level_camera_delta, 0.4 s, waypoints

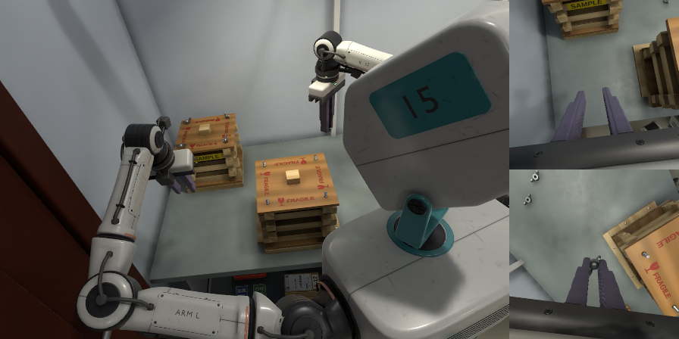R 150 589 845, 0 100 0, -65 0 -76, 15. L -275 576 614, -1 92 39, 100 0 3, 31. Base. Camera 846, -9 66 75, 99 14 0

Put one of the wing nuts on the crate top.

R486490468499449500486 L500500500 B500500500
